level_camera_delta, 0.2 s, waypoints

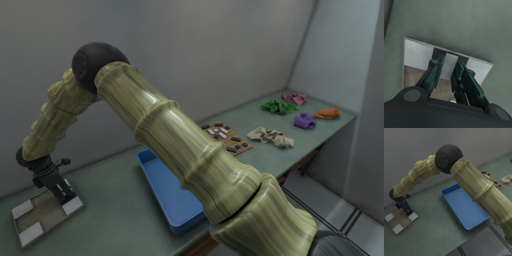R -563 658 413, -1 100 0, 76 1 -65, 25. Base. Camera 706, 0 60 80, 100 0 0

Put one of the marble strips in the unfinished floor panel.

R500503499500499500495
